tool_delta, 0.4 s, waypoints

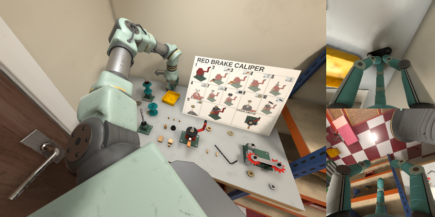R 455 271 -202, 0 100 0, -34 0 94, 55, tips 0 -35 147, 30 18 147, -31 18 147. L 49 489 672, 0 99 14, -46 -13 88, 4, tips 0 14 149, 6 -3 146, -7 -6 148. Base. Head 55 46. Camera 506, 0 72 69, 100 0 0

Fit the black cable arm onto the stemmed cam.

R500500500500500500501t500500500i500501500m500500500 L523501499500501491499i500499500m502501499 B500500500 E499500
